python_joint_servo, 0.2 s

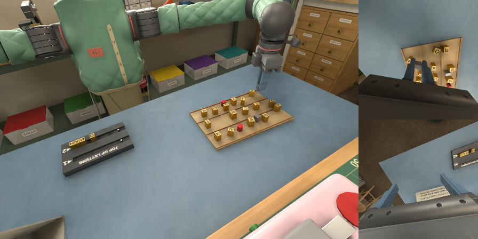R joints 113 67 -84 111 -71 112 -132, 632 -408 274, 0 0 -100, 0 100 0, 110. L joints 99 74 -89 111 95 -97 -75, 675 484 71, 0 0 -100, 93 -38 0, 17. Torso joints 455. Camera 1119 37 442, -72 22 -66, 36 93 -8
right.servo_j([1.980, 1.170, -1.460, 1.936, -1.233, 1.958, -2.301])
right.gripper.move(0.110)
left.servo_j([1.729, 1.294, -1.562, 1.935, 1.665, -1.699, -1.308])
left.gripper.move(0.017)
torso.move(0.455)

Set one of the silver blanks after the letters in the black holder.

right.servo_j([1.980, 1.170, -1.460, 1.935, -1.233, 1.958, -2.301])
left.servo_j([1.752, 1.249, -1.578, 1.979, 1.686, -1.693, -1.180])
left.gripper.move(0.010)
